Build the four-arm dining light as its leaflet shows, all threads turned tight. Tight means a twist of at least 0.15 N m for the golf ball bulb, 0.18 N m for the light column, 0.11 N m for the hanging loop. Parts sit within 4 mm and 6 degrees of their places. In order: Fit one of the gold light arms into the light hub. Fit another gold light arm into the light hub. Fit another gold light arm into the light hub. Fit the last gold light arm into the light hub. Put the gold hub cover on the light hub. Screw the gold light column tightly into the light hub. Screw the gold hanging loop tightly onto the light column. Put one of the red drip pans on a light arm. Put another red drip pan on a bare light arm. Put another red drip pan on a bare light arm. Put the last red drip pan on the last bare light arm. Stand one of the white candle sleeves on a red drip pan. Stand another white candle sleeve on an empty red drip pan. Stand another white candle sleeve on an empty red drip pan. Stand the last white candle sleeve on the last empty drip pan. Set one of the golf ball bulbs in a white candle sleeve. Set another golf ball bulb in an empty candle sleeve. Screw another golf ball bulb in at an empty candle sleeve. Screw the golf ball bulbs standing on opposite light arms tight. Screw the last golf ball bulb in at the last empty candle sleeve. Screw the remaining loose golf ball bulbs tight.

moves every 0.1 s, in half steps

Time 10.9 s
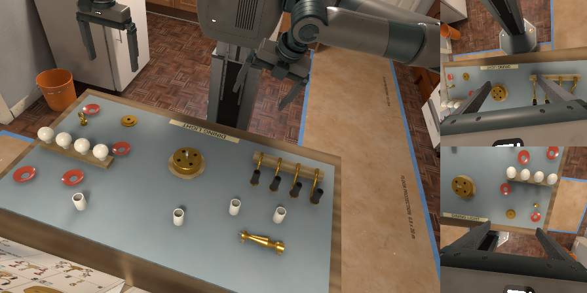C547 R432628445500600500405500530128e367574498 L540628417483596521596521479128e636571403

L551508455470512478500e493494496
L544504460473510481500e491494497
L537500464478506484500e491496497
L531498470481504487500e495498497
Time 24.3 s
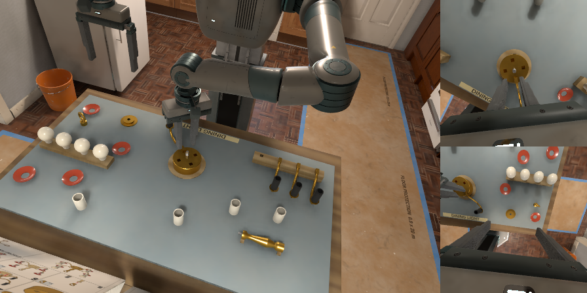C547 R432628445500600500405500530128e367574498 L491669407500600501409500458034e574591389

L611462494500532500500e607466495
L631470492500536500500
L643476491500538500500
L646482492500540500500
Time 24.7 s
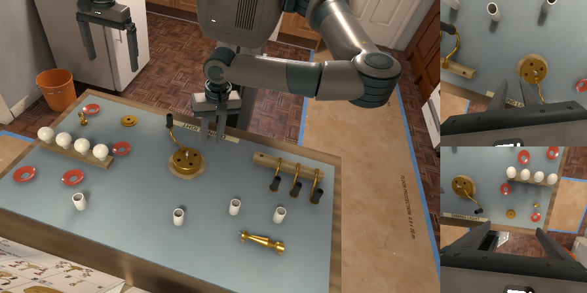C547 R432628445500600500405500530128e367574498 L512664406499600500402499478034e595585389

L648488491499540498500
L648494491499540498500
L648500491499540498500e644490549
L646504492499540498500
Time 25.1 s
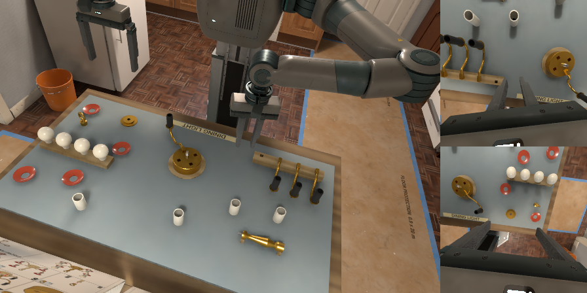C547 R432628445500600500405500530128e367574498 L538662404499600500400499503034e622584396

L636508493499538498500
L620512496499534498500
L597516496499528498500
L570516498499520498500
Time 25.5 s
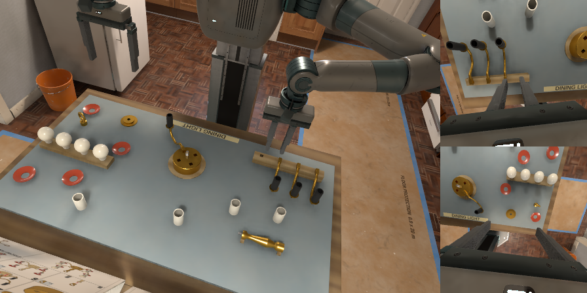C547 R433628445500600500405500530128e367574498 L560664402499600500403499524034e644584407

L544514499501512498500
L521508500
L508502500500502500500
hold
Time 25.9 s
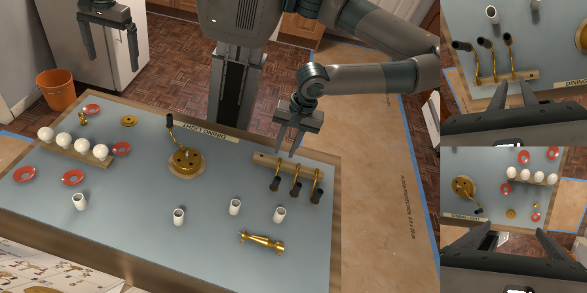C547 R432628445500600500405500530128e367574498 L565667402500600500404500530034e649585411

L501498502
hold
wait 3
L499498502
L497498503
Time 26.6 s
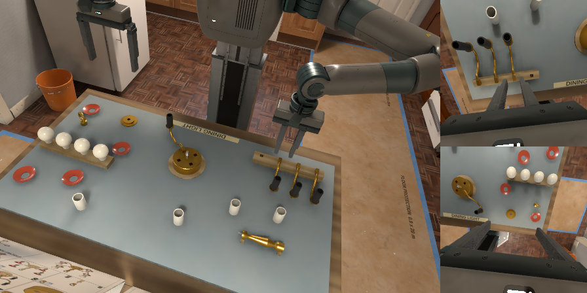C547 R433628445500600500405500530128e367574498 L565667402499600500404499530034e649585411

hold
hold
hold
L501512502
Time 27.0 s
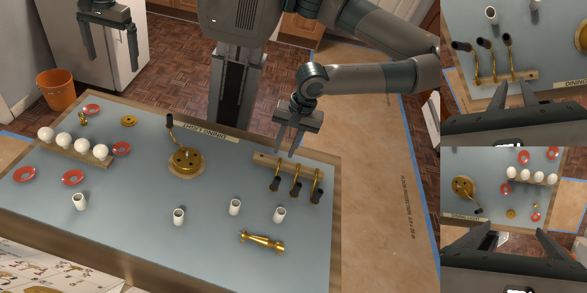C547 R432628445500600500405500530128e367574498 L565667402499600500405499530034e649585411

L501526502
L499540502499500498500e489512491
L499544502
L498540501
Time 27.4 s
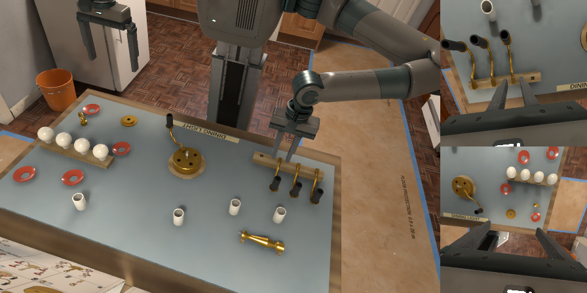C547 R433628445500600500405500530128e367574498 L565674402500600500405500530034e647587410

L501532502
L501518504
hold
L501500502
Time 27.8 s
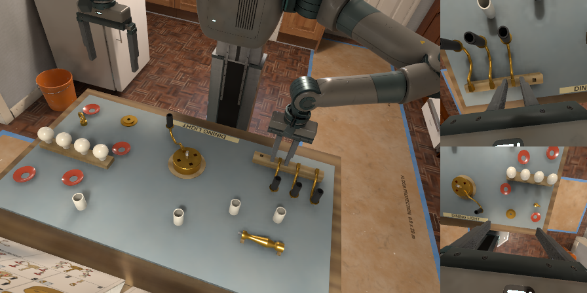C547 R433628445500600500405500530128e367574498 L565677402500600500404500530034e647589410

hold
hold
L501498502500500500466
hold
hold
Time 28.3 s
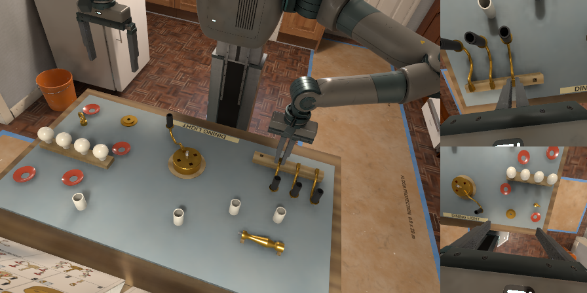C547 R433628445500600500405500530128e367574498 L565677402500600500404500530010e647589410

hold
hold
hold
L499488502
L499470502
